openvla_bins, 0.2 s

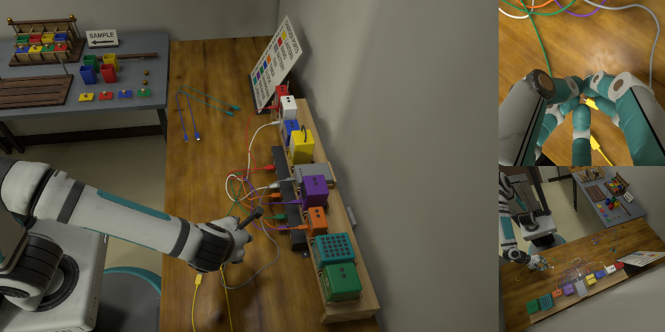R -38 180 837, 15 14 98, -25 96 -10, 19, tips 0 -10 145, 10 -1 146, 12 17 145, -13 17 145, -11 -1 146. Base. Camera 906, 1 -63 -78

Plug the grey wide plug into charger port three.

128 128 128 128 128 128 24 128 130 128 126 129 128 126 126 128 130 126 128 130 129 128 128 128 128
